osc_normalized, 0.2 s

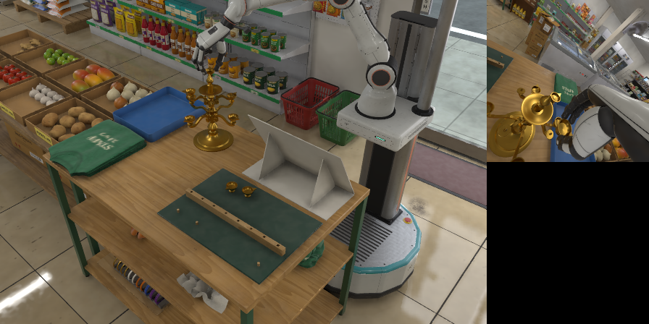R 460 -592 1135, 1 -10 -100, 92 -39 5, 36, tips 22 38 177, 33 96 178, 9 96 178, -14 60 80, -31 60 72. Base. Camera 1700 793 2041, -57 -55 -61, -69 73 -1

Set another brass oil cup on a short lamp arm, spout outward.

[-0.003, -0.001, -0.123, 0.000, 0.000, 0.000, 0.68, 0.000, 0.000, 0.000, 0.000, 0.000, 0.000, 0.000, 0.000, 0.000, 0.000, 0.000, 0.000, 0.000, 0.000, 0.000, 0.000, 0.000, 0.000]
